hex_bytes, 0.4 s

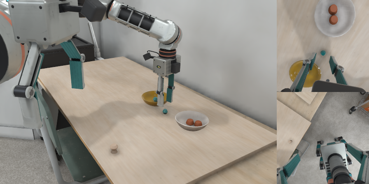R -139 205 410, 0 100 0, -22 0 -97, 144. L 109 442 933, 0 100 0, -68 0 -73, 46. Camera 521, 0 40 92, 100 -1 0

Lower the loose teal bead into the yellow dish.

80180280080080080100080580190C800800801ADF
